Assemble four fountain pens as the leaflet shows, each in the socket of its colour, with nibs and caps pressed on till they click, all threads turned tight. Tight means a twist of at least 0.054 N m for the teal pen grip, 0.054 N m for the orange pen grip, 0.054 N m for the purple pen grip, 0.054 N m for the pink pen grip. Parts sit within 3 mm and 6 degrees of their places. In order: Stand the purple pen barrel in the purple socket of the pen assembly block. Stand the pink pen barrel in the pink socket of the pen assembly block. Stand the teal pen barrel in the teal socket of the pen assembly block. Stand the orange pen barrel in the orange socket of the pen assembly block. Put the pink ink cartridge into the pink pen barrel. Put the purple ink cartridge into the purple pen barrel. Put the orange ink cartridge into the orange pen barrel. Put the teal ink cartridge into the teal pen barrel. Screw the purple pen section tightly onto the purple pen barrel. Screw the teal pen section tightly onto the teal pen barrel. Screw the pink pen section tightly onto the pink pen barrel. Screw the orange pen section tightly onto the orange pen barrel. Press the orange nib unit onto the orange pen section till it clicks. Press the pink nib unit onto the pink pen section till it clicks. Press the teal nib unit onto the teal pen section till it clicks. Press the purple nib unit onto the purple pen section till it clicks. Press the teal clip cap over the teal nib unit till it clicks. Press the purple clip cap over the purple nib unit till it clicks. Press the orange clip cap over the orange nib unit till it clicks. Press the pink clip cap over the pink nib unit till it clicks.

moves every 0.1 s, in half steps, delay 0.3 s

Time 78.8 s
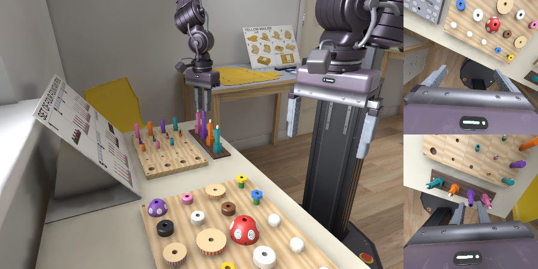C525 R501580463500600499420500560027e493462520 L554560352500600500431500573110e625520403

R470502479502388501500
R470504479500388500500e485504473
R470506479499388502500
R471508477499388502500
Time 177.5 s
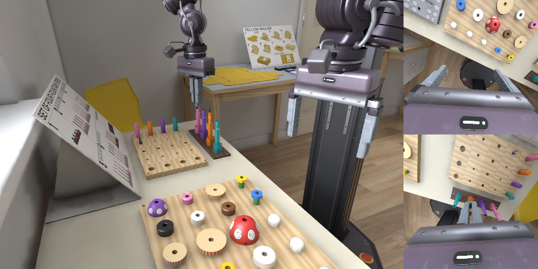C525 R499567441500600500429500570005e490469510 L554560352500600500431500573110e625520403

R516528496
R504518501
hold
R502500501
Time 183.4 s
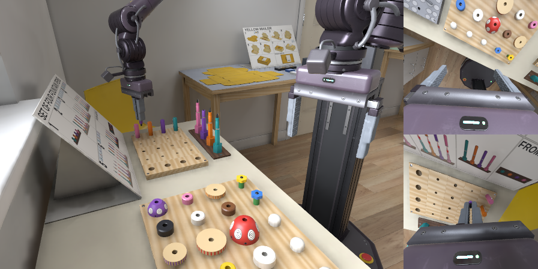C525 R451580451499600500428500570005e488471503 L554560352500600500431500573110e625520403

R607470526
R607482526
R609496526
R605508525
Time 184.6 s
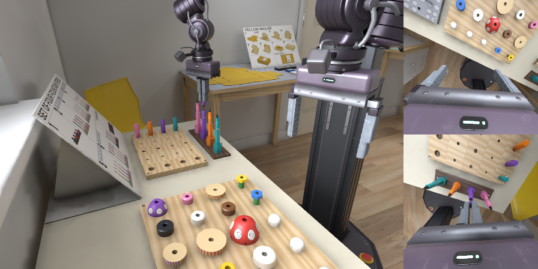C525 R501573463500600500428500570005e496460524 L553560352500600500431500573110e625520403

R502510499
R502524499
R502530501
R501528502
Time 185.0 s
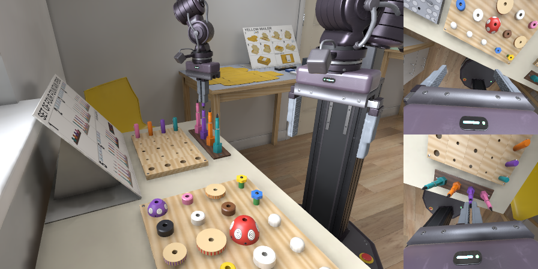C525 R501574463500600500428500570005e496460524 L554560352500600500431500573110e625520403

R503520503
R503520503
hold
hold
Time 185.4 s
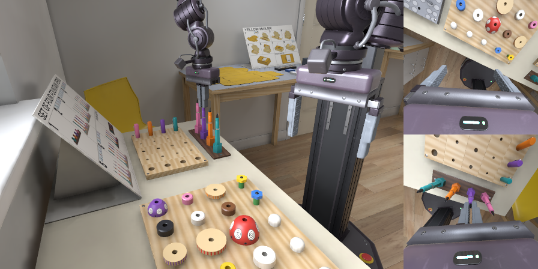C525 R501578463500600499428500570005e496462523 L554560352500600500431500573110e625519403

R503508505
R503500505500500500526
R503500503
hold
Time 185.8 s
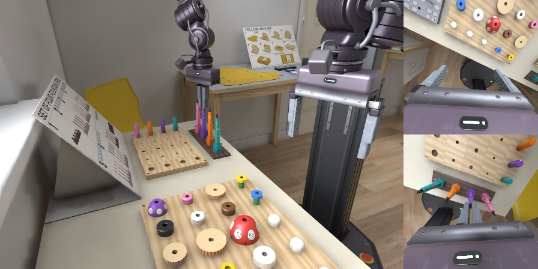C525 R501578463500600499428500570005e496463523 L554560352500600500431500573110e625520402

hold
hold
hold
hold
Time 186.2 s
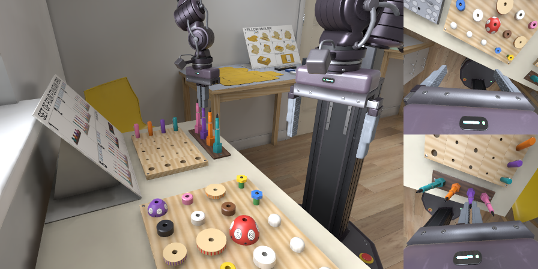C525 R501578463500600499428500570005e496462523 L553560352500600500431500573110e625520403

hold
R502492499
R502472499
R499454502
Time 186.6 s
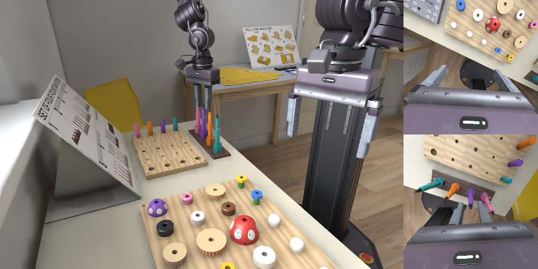C525 R501579463500600499428500570031e496462523 L554560352500600500431500573110e625520403

R478452513
R454462525
R432492535
R418526540
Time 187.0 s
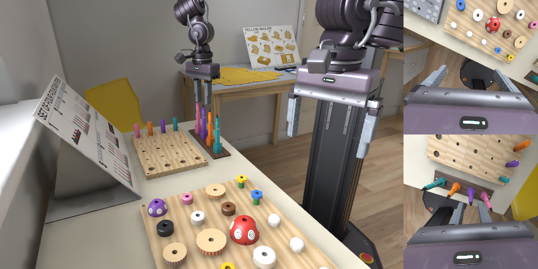C525 R501573463500600499428500570031e496459525 L554560352500600500431500573110e625520403

R421552538
R430566535
R454566525e487534473
R475562514
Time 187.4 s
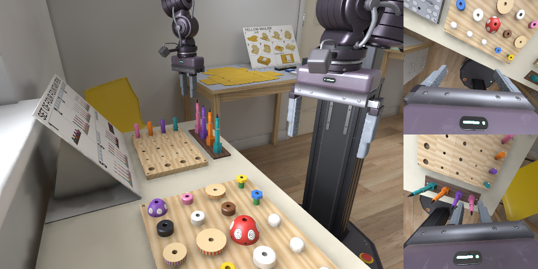C525 R486571471500600500428500570031e497454528 L554560352500600500431500573110e625520403

R491576504
R503590503
R502558501
R502516501
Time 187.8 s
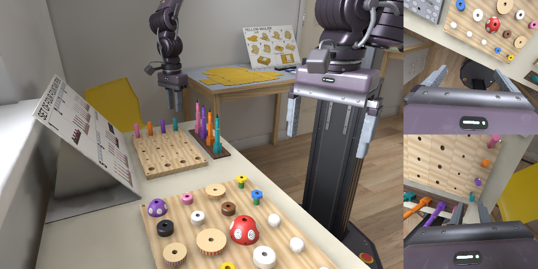C525 R474586476500600499428500570031e495461523 L553560352500600500431500573110e625520403

hold
hold
hold
hold
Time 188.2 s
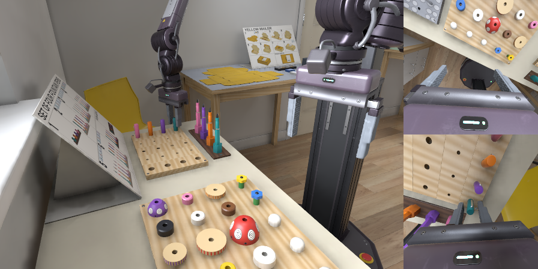C525 R474599476500600499428500570031e494470518 L553560352500600500431500573110e625520403

R502498501500500500469
hold
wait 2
R502498499
hold
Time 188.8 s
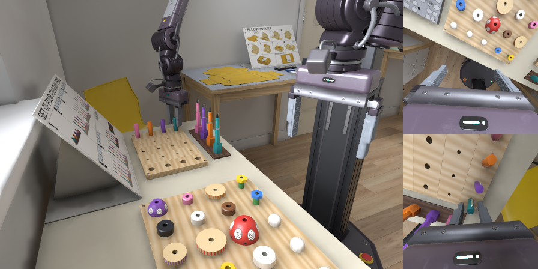C525 R474599476500600499428500570031e495469518 L554560352500600500431500573110e625520403

hold
hold
R502474501
R502432501
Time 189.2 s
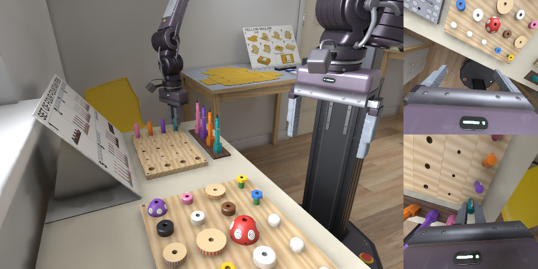C525 R474599476500600499428500570014e495469518 L554560352500600500431500573110e625520403

R508406492
R522404481
R536412466
R549420449
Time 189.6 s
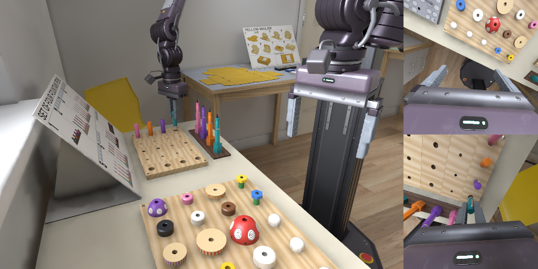C525 R474589476499600499428500570014e495465521 L553560352500600500431500573110e625520403

R561430438
R567440431
R570448428
R570454426
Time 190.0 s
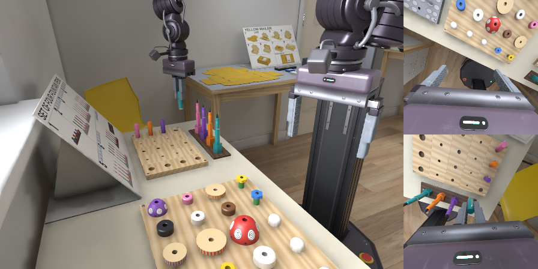C525 R483571467499600499428500570014e496456526 L554560352500600500431500573110e625520403

R575464425e474542443
R577474424e472550428
R567492431e477552425
R551514450
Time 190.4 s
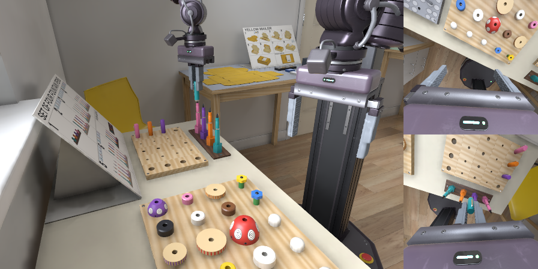C525 R498560451499600499428500570014e493460521 L554560352500600500431500573110e625520403

R531526471
R515526492
R504518499
R502506501500500500500
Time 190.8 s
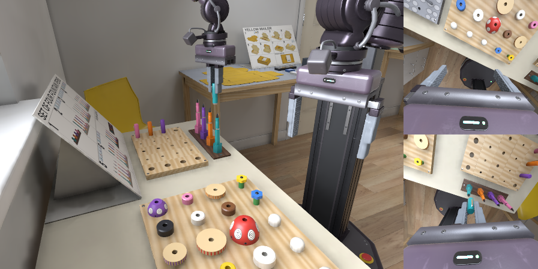C525 R511560438500600500428500569014e489471506 L554560352500600500431500573110e625520403

hold
hold
hold
hold
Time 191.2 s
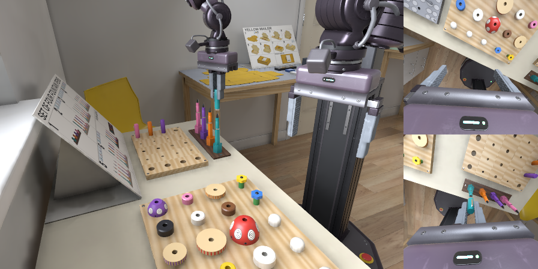C525 R511563437500600500428500570014e489473504 L554560352500600500431500573110e625520403

R502516501
R502534501
R502542501
R502544501
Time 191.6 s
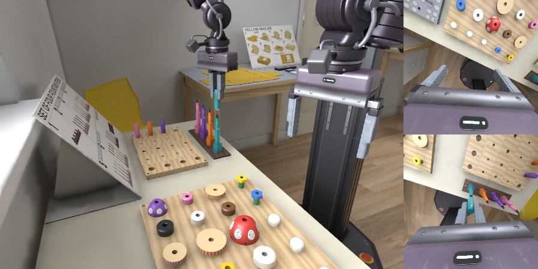C525 R511563437500600500428500570014e489473504 L554560352500600500431500573110e625520403

R504546501
R502544499
R502538499
R502528501
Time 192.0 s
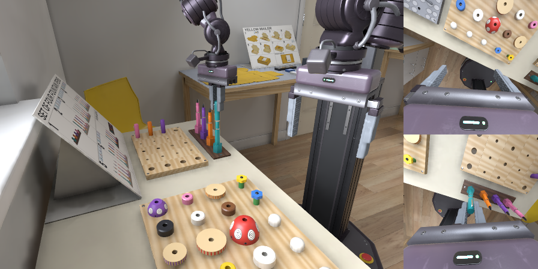C525 R511573437500600500428500570014e490477504 L554560352500600500431500573110e625520403

R504520501
hold
hold
R501520502
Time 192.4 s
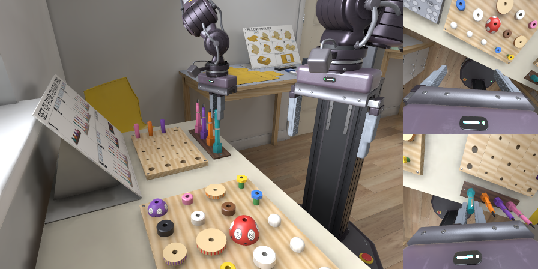C525 R511579437499600500428500569014e491479503 L554560352500600500431500573110e625520403

hold
R503516503
R503506503
R503500503500502500517
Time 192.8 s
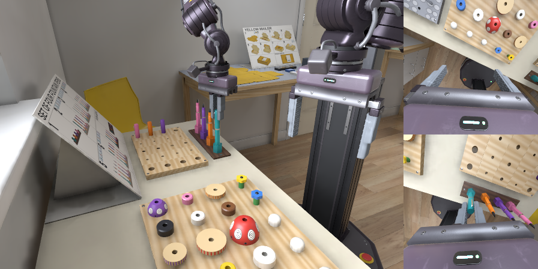C525 R511579437499600500428499569014e491480502 L554560352500600500431500573110e625520402

hold
hold
hold
hold
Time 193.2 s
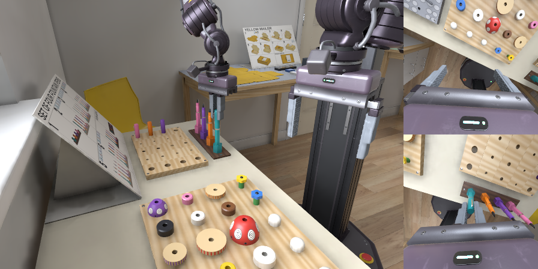C525 R511579437499600500428500570014e491480503 L553560352500600500431500573110e625520403

R502498501
R502482501
R502444499
R494418507
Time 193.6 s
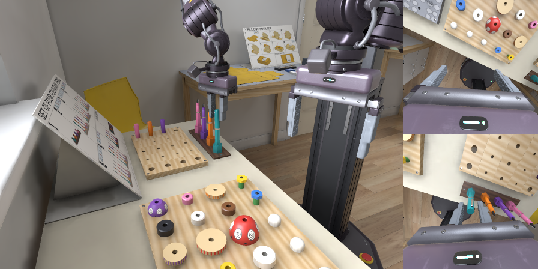C525 R511579437499600500429500570031e491480503 L554560352500600500431500573110e625520403

R468420524500500500500
R445440543
R426472556
R416500564
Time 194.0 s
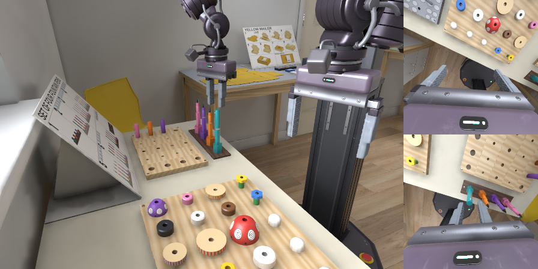C525 R510567438499600500428500570031e490475505 L554560352500600500431500573110e625520403

R413518565
R414528561
R417536558
R422544557
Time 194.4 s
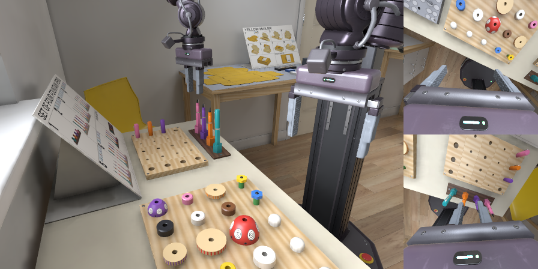C525 R492562451500600500429500570031e492463517 L554560352500600500431500573110e625520403

R426554556e497502495
R436564551
R448576537
R470588525
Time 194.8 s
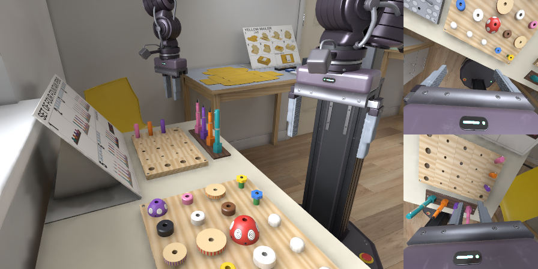C525 R474572464500600500429500570031e494460522 L554560352500600500431500573110e625520403

R487596511
R499586502
R504544499
R504508499
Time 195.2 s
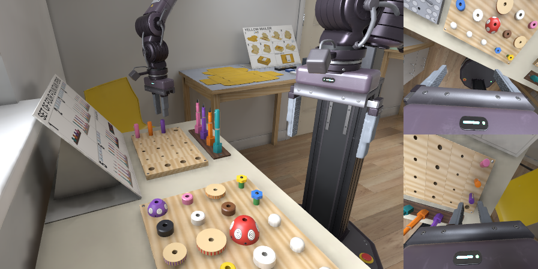C525 R463590472500600500428500570031e493466517 L553560352500600500431500573110e625520403

hold
hold
R502498499500500500469
hold
